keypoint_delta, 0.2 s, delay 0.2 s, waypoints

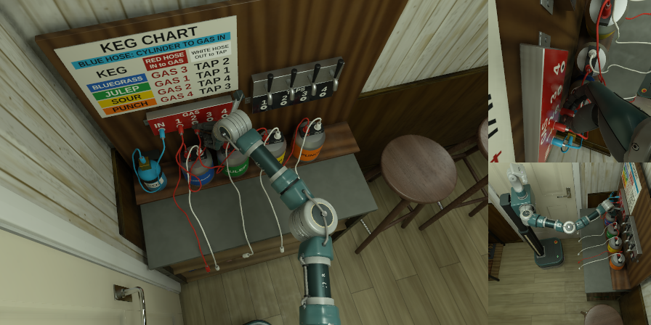R -150 933 557, -88 35 33, 40 91 10, 9, tips 16 34 124, 24 59 125, 6 58 125, -10 43 56, -22 42 51. Base. Camera 2057, 0 91 42, 100 0 0

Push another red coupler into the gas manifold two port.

R498501501505508504498491503t502517494i498491497m500491496r500499500l501499500 B500500500
